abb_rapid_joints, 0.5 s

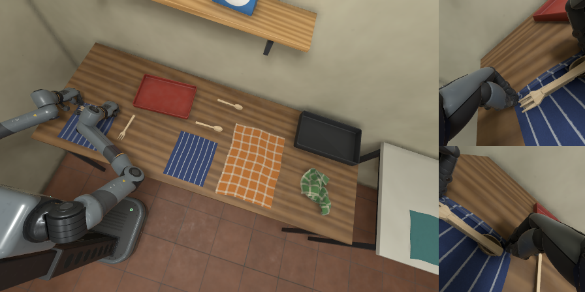R joints 38 21 -57 89 8 -76 70, 602 -5 17, 1 0 -100, 100 -6 1, 0, tips 17 41 123, 24 49 124, 6 48 124, -13 40 60. L joints 26 44 -44 100 23 -61 49, 615 187 17, 0 -1 -100, -100 6 0, 0, tips 16 -43 124, 24 -50 125, 6 -48 125, -13 -40 59. Torso joints 707. Base. Camera 168 -585 1146, 35 -2 -94, 24 -96 11
T_ROB_R: MoveAbsJ [37.6,21.2,-57.2,89.2,8.0,-75.7,69.6], vmax, fine, tool0;
T_ROB_R: g_MoveTo 0.0;
T_ROB_R: Set_thumb [16.6,40.5,123.5];
T_ROB_R: Set_index [23.6,48.8,124.4];
T_ROB_R: Set_middle [5.6,47.5,124.5];
T_ROB_R: Set_ring [-13.2,39.9,59.7];
T_ROB_L: MoveAbsJ [26.0,44.0,-43.7,99.8,22.9,-60.6,49.0], vmax, fine, tool0;
T_ROB_L: g_MoveTo 0.0;
T_ROB_L: Set_thumb [15.9,-42.7,124.1];
T_ROB_L: Set_index [23.7,-50.2,124.8];
T_ROB_L: Set_middle [5.6,-47.7,124.9];
T_ROB_L: Set_ring [-13.3,-40.3,59.2];
Set_torso [706.6];
Set_base [0.0,0.0,0.0];

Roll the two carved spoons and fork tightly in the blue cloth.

T_ROB_R: MoveAbsJ [37.7,21.4,-56.8,90.4,8.3,-76.9,69.3], vmax, fine, tool0;
T_ROB_R: Set_thumb [19.7,60.1,115.5];
T_ROB_R: Set_index [22.7,38.2,119.8];
T_ROB_R: Set_middle [5.6,38.8,119.1];
T_ROB_R: Set_ring [-13.2,40.9,57.4];
T_ROB_L: MoveAbsJ [26.3,44.9,-43.5,101.1,23.6,-61.6,49.1], vmax, fine, tool0;
T_ROB_L: Set_thumb [19.2,-64.0,115.8];
T_ROB_L: Set_index [22.8,-39.2,120.7];
T_ROB_L: Set_middle [5.6,-38.0,119.4];
T_ROB_L: Set_ring [-13.3,-41.7,57.0];
Set_base [0.1,0.0,0.0];
